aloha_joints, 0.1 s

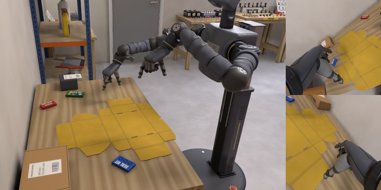R joints 62 44 -63 90 62 -60 18, 632 -195 126, -1 4 -100, 91 41 1, 72, tips 15 -12 123, 15 105 124, 6 44 74, -10 40 66, -22 39 60. L joints 89 47 -64 115 66 -97 60, 527 182 338, 0 0 -100, -100 0 0, 72, tips 15 12 123, 15 -105 124, 6 -43 74, -10 -40 66, -21 -39 60. Torso joints 681. Base. Camera 928 1199 778, -30 -84 -45, -95 32 4
[1.558, 0.828, -1.114, 2.008, 1.157, -1.697, 1.053, 0.75, 0.015, 0.012, 0.123, 0.015, -0.105, 0.124, 0.006, -0.043, 0.074, -0.010, -0.040, 0.066, -0.021, -0.039, 0.060, 1.080, 0.771, -1.094, 1.565, 1.077, -1.040, 0.312, 0.75, 0.015, -0.012, 0.123, 0.015, 0.105, 0.124, 0.006, 0.044, 0.074, -0.010, 0.040, 0.066, -0.022, 0.039, 0.060, 0.681, 0.000, 0.000, 0.000]

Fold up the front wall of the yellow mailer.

[1.559, 0.828, -1.114, 2.008, 1.158, -1.697, 1.053, 0.75, 0.015, 0.012, 0.123, 0.015, -0.106, 0.124, 0.006, -0.043, 0.074, -0.009, -0.040, 0.066, -0.021, -0.039, 0.059, 1.106, 0.717, -1.097, 1.519, 1.069, -1.156, 0.309, 0.75, 0.015, -0.012, 0.123, 0.016, 0.106, 0.124, 0.006, 0.043, 0.075, -0.010, 0.040, 0.067, -0.021, 0.039, 0.060, 0.680, 0.000, 0.000, 0.000]
